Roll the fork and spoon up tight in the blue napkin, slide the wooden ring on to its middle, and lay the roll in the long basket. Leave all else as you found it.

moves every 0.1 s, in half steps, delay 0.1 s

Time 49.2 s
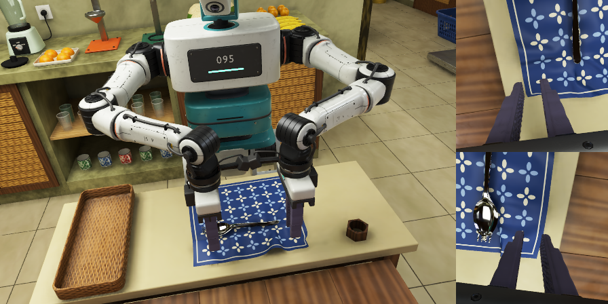C534 R479664398500600500512500401025e418598442 L525664404500600500487500599024e579598456

R500542500 L496542500e497514501
R500522500 L497522501
R500510500 L499510502
L500504500
hold
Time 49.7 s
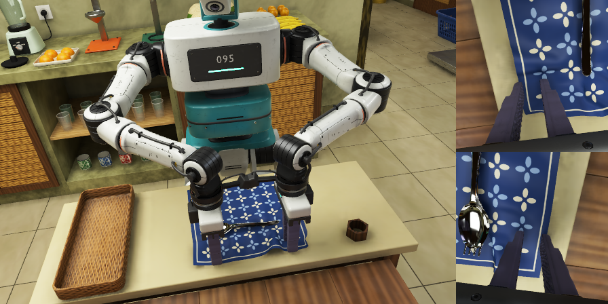C534 R479672397500600500513500401025e419600442 L524672404500600500486500599024e578600456

R500506500500500500492 L500504500500500500492
hold
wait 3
R500506500500500500493 L500504500500500500493
hold
R498506499500502500496 L502504501500500500497
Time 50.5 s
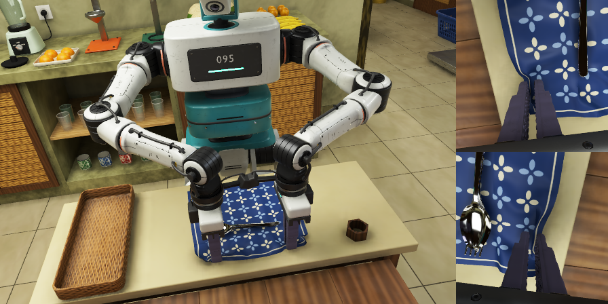C534 R479672398500600500514500401010e419601442 L524672404500600500486500599008e578601456

hold
R498506499500500500497 L501504498500500500497
hold
hold
hold
hold
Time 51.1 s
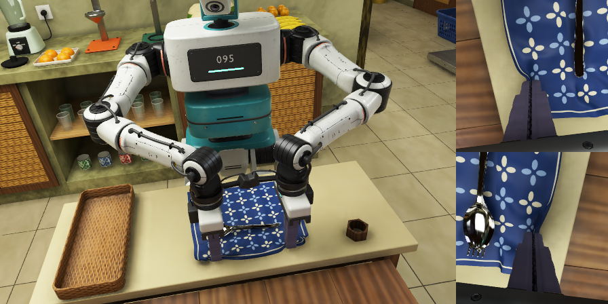C534 R479672398500600500513500401002e418601442 L524672404500600500486500599001e578601456

R498484506 L500482504
R497462514 L501458513
R496450526 L499448528
R496454542 L498454542
R493468553e465482507 L497472555
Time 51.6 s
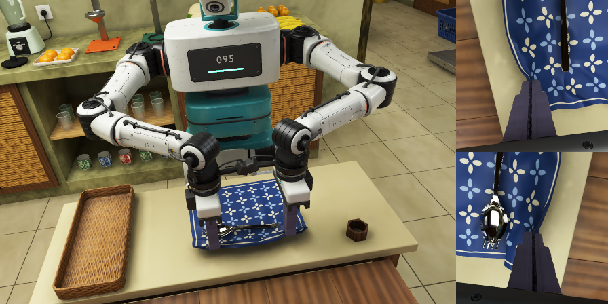C534 R478665402500600499513499401002e415598442 L524664409500600499486501599001e581598457

R492484562e465484507 L498490564
R492502562e468500509 L497512561e523504512
R492516557e473510508 L497528550
R495524539 L497534533
R498528521502500501520 L500534517502500501520
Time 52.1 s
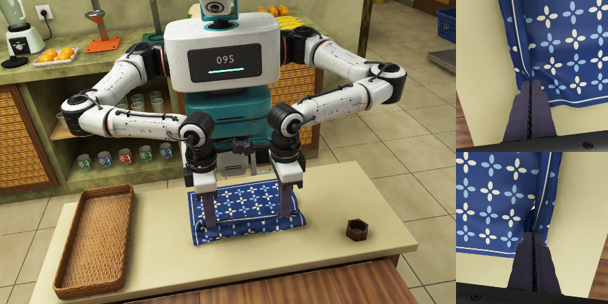C534 R476664418500600499513499401002e405597445 L522666424500600499486501599001e588598460

R501518509 L500520504
R499506502
L500500500
hold
hold
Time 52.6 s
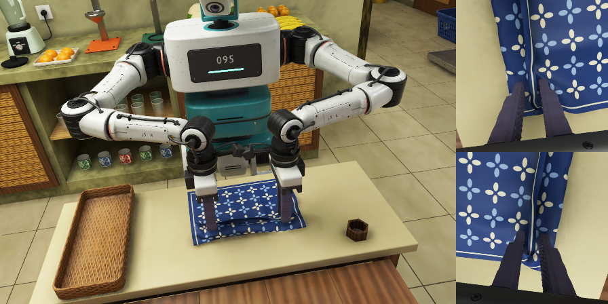C534 R476667419500600500513500401022e405598445 L523669425500600500486500599021e589600461

hold
hold
hold
hold
hold
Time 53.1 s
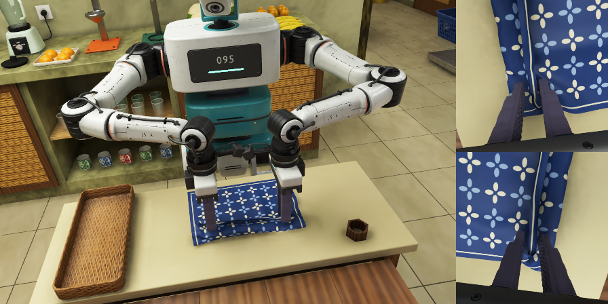C534 R476667419500600500513500401022e405598445 L523669425500600500486500599021e589600461

hold
R499498513 L498498514
R497492529500500500503 L496492531500500500503
R493470549 L496470548
R490450563 L495448561
R489454575 L493448575
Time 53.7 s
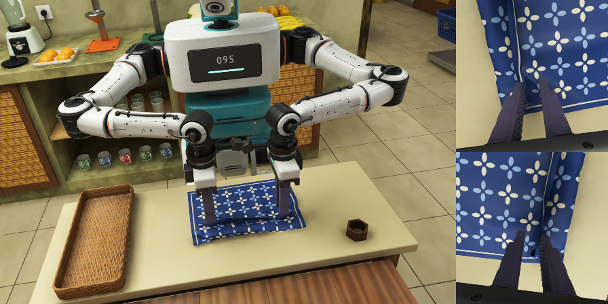C534 R475664425500600500513500401022e403597446 L522666431500600500486500599021e591599462

R487470585 L493462586501500498500e512480507
R485484591 L495476593e509484506
R487494592 L493488592e509490504
R487510579 L495506582
R490518563 L494514567
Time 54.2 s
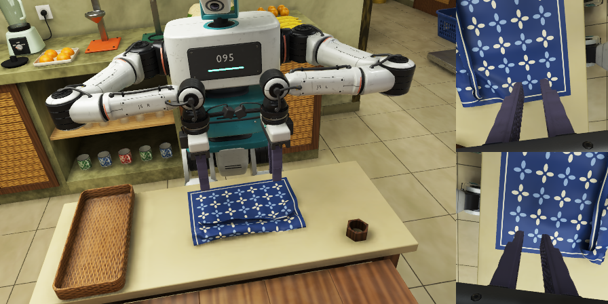C534 R471657451500600499513499401025e396595448 L520657457500600499486501599024e594594464

R496516537 L497510540
L499506513
L500502500
R500500500
R497506501 L500506500
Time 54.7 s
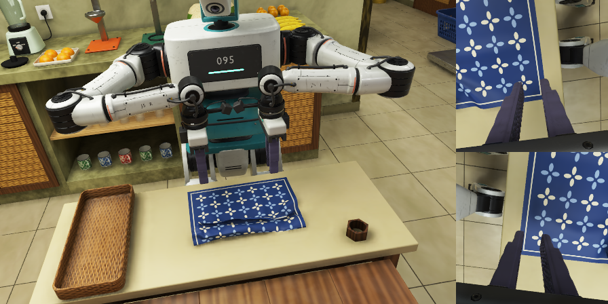C534 R470659457500600500513500401025e395596448 L519659464500600500486500599024e594595464

R487536501e481514510 L507538503
R477566499e472526517 L515568506
R482564501 L511562505
R493544501 L506542502
R498522499 L502522501
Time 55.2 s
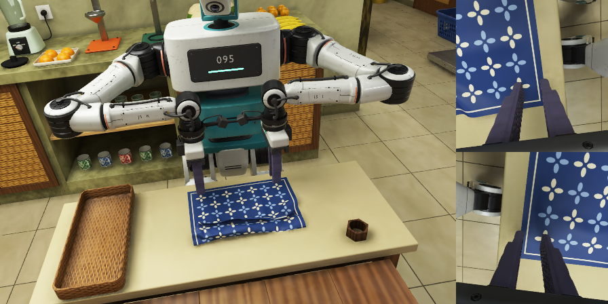C534 R466671457500600500513500401025e391602451 L521671465500600500486500599024e596602466

R498510499 L500510500
hold
hold
R500506500500500500492 L500504500500500500492
hold
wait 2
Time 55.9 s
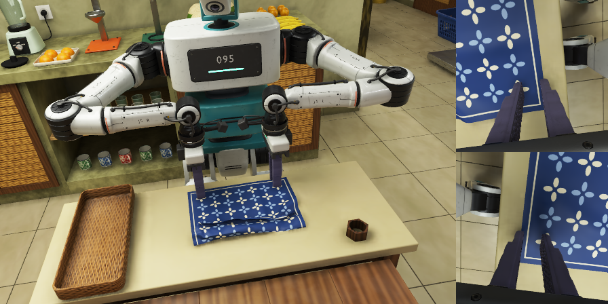C534 R466672457500600499513500401025e391602451 L521672465500600500486500599018e596603466

R498506499500500500492 L501504498500500500493
hold
R498506499502500501496 L500504500500500500496
hold
R500506500500500500497 L500504500500500500497
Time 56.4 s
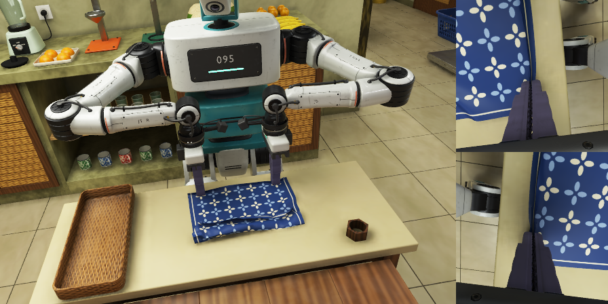C534 R466672457500600500513500401002e391602452 L521672465500600500486500599002e596603466

hold
hold
hold
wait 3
R499482497 L501480498
R500454494 L502454494
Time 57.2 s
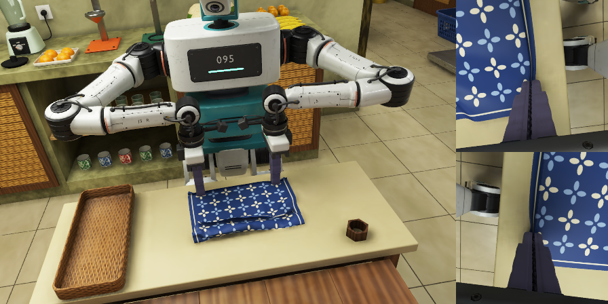C534 R466671457500600500513500401002e391601451 L521671465500600500487500599001e596602466

R502432486 L502432486
R503422476 L503422476
R504424463 L504422463
R506430453 L507430451
R509440441 L507440440
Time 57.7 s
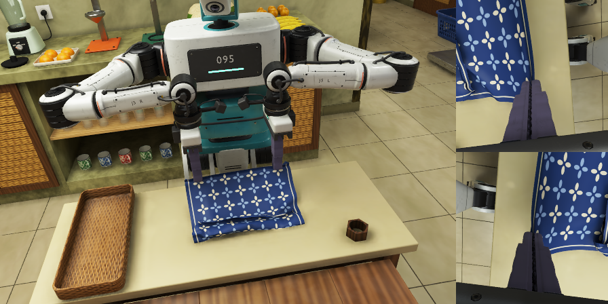C534 R467651449500600500513500401002e392591450 L522651456500600500487500599001e597591466

R509448430 L508450432
R509460424 L509460424
R511470420e526480489 L511470420
R510482418e529486488 L510482418e481488488
R510490416e531492487 L510490416e479488487
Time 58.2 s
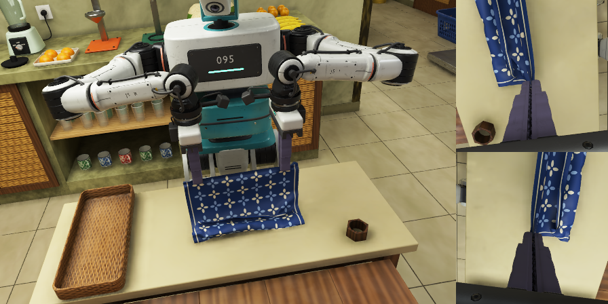C534 R470641428500600501513501401002e399586447 L525641436500600501487499599001e593587464

R511502414e536496486 L511502414
R511512414 L511512414
R510522416 L510522416
R509532419 L511532420
R509544424 L510544427e472510484
